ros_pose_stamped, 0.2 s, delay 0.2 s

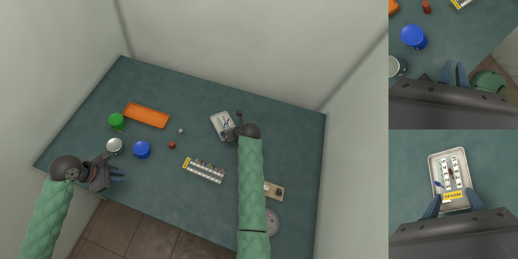R 1019 -235 23, 47 30 -83, 53 -85 0, 59. L 692 151 123, 24 -49 -84, -90 -43 0, 14. Camera 484 -157 923, 50 8 -86, 17 -98 1
right_pose: {position: {x: 1.0193, y: -0.2352, z: 0.0227}, orientation: {x: -0.920, y: -0.262, z: -0.281, w: 0.082}}
right_gripper: {position: 0.0595}
left_pose: {position: {x: 0.6916, y: 0.1514, z: 0.1229}, orientation: {x: 0.810, y: -0.511, z: 0.243, w: 0.152}}
left_gripper: {position: 0.0139}

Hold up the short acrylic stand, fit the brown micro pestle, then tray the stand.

right_pose: {position: {x: 0.9963, y: -0.2497, z: 0.0664}, orientation: {x: -0.920, y: -0.262, z: -0.281, w: 0.082}}
right_gripper: {position: 0.0895}
left_pose: {position: {x: 0.6916, y: 0.1513, z: 0.1230}, orientation: {x: 0.810, y: -0.511, z: 0.242, w: 0.152}}
